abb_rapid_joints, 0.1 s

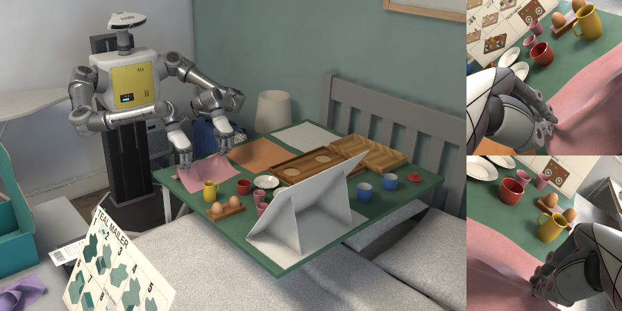R joints 74 35 -54 80 -131 82 -125, 728 -44 77, -3 0 -100, 100 -1 -3, 0, tips 18 45 135, 26 54 136, 4 52 135, -11 51 132. L joints 56 39 -45 106 40 -94 60, 704 145 77, -5 0 -100, -100 0 5, 0, tips 19 -54 130, 28 -62 136, 5 -59 135, -11 -54 132. Torso joints 603. Base. Camera 2192 -778 978, -74 49 -47, 55 83 -1
T_ROB_R: MoveAbsJ [74.1,34.8,-53.9,79.8,-131.2,81.9,-125.3], vmax, fine, tool0;
T_ROB_R: g_MoveTo 0.0;
T_ROB_R: Set_thumb [17.6,45.3,135.0];
T_ROB_R: Set_index [26.3,54.0,135.7];
T_ROB_R: Set_middle [4.0,52.0,135.0];
T_ROB_R: Set_ring [-11.2,50.8,131.6];
T_ROB_L: MoveAbsJ [56.0,38.7,-44.6,106.1,39.6,-93.8,60.2], vmax, fine, tool0;
T_ROB_L: g_MoveTo 0.0;
T_ROB_L: Set_thumb [19.4,-53.6,130.2];
T_ROB_L: Set_index [27.5,-62.0,136.3];
T_ROB_L: Set_middle [5.0,-58.8,134.7];
T_ROB_L: Set_ring [-11.2,-54.2,131.6];
Set_torso [602.7];
Set_base [0.0,0.0,0.0];

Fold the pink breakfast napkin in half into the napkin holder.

T_ROB_R: MoveAbsJ [74.2,34.7,-53.8,79.6,-131.2,81.8,-125.4], vmax, fine, tool0;
T_ROB_R: Set_thumb [23.2,87.2,111.6];
T_ROB_R: Set_index [17.9,29.6,122.9];
T_ROB_R: Set_middle [5.5,40.8,128.4];
T_ROB_R: Set_ring [-11.2,50.9,131.6];
T_ROB_L: MoveAbsJ [56.0,38.8,-44.5,106.1,39.8,-93.8,60.1], vmax, fine, tool0;
T_ROB_L: Set_thumb [22.4,-79.6,114.2];
T_ROB_L: Set_index [21.0,-37.8,124.8];
T_ROB_L: Set_middle [5.3,-47.5,128.9];
